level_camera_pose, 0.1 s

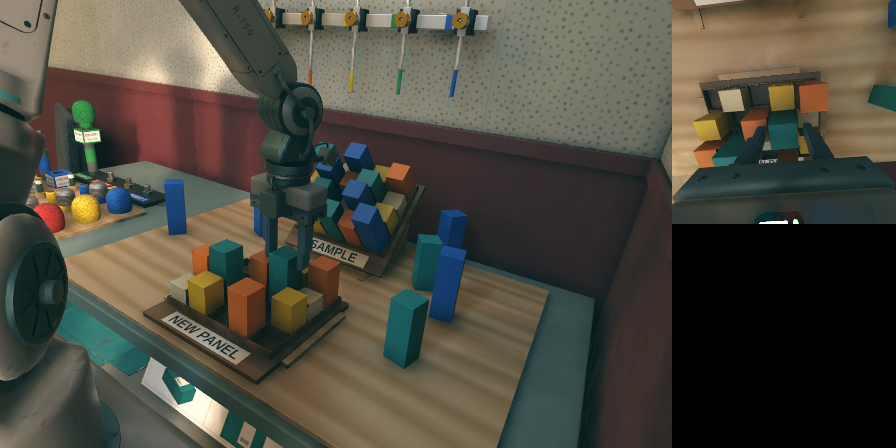R -57 294 574, 0 100 1, 83 0 -55, 54. Base. Camera 408, 3 38 92, 100 -7 0
R486573394500600501583500445054 B500500500

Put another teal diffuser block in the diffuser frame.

R487568392500600501583500444054
